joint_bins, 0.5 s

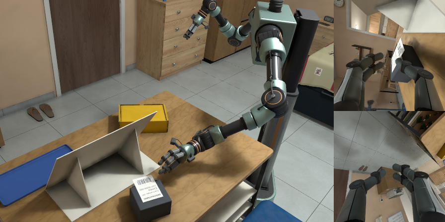R joints 20 37 129 56 -103 -61, 499 -251 237, 48 31 -82, -15 95 27, 13, tips 0 -16 145, 12 15 147, -12 15 147. L joints -25 63 76 -48 -45 142, 427 808 112, 59 80 -7, 11 -17 -98, 26, tips 0 22 145, 12 -21 146, -12 -21 146. Torso joints 732. Base. Camera 303 1681 955, 12 -82 -56, -98 -19 7

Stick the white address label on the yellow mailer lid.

128 128 128 128 128 128 27 128 128 128 128 128 128 128 128 128 163 95 108 102 142 111 53 128 128 128 128 128 128 128 128 128 128 128 128 128
